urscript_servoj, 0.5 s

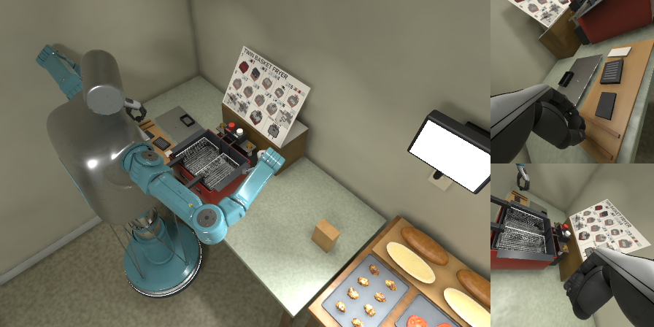R joints 66 91 -56 103 115 -66 -41, 402 -420 1132, 0 0 -100, 64 77 0, 0, tips 21 44 81, 17 48 124, 6 44 75. L joints 24 99 -77 114 39 1 30, 280 433 888, 0 0 -100, -88 47 0, 25, tips 15 -26 124, 22 -67 125, 4 -67 125. Torso joints 395. Base. Camera -144 -946 2139, 41 47 -78, 75 -66 -1
servoj([1.1533, 1.5807, -0.9856, 1.8015, 2.0045, -1.1596, -0.7144]) # right
rq_move(255) # right
set_thumb([0.021, 0.044, 0.081]) # right
set_index([0.017, 0.048, 0.124]) # right
set_middle([0.006, 0.044, 0.075]) # right
servoj([0.4227, 1.7239, -1.3384, 1.9926, 0.6831, 0.0158, 0.5206]) # left
rq_move(187) # left
set_thumb([0.015, -0.026, 0.124]) # left
set_index([0.022, -0.067, 0.125]) # left
set_middle([0.004, -0.067, 0.125]) # left
set_torso([0.395])
set_base([0.000, 0.000, 0.0000])

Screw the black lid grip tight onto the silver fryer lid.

servoj([1.1531, 1.5818, -0.9860, 1.8016, 2.0055, -1.1590, -0.7157]) # right
set_index([0.017, 0.048, 0.125]) # right
servoj([0.8249, 1.4579, -1.4863, 1.9969, 0.3648, -0.5694, 1.2473]) # left
rq_move(228) # left
set_thumb([0.018, -0.049, 0.117]) # left
set_index([0.021, -0.052, 0.120]) # left
set_middle([0.004, -0.059, 0.122]) # left
set_base([0.000, 0.000, -0.0003])
